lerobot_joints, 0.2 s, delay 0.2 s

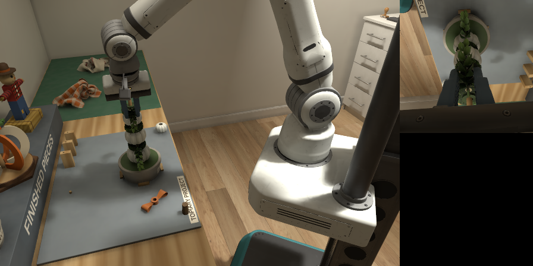R joints -30 17 109 -21 53 93, 508 190 270, 18 -22 -96, 77 63 0, 19. Torso joints 489. Base. Camera 41 760 668, 35 -76 -55, -91 -41 -2
{"j1.pos": -30.4, "j2.pos": 16.8, "j3.pos": 109.2, "j4.pos": -20.7, "j5.pos": 53.3, "j6.pos": 93.5, "grip.pos": 17, "t1.pos": 489.2, "forward.pos": 0.0, "left.pos": 0.0, "turn_left.pos": 0.0}

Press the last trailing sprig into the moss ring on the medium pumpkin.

{"j1.pos": -30.4, "j2.pos": 17.3, "j3.pos": 109.4, "j4.pos": -20.8, "j5.pos": 52.7, "j6.pos": 93.7, "grip.pos": 13, "t1.pos": 489.2, "forward.pos": 0.0, "left.pos": 0.0, "turn_left.pos": 0.0}
